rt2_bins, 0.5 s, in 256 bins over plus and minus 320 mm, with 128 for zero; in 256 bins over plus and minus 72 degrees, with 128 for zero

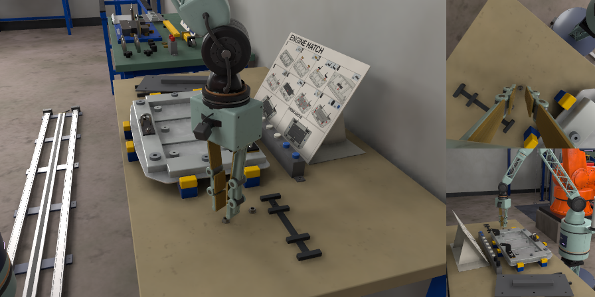R 664 -190 50, 0 0 -100, -50 87 0, 28. Camera 468 -841 558, 24 84 -48, 96 -28 0

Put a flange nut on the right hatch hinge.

0 128 128 122 128 128 103 215
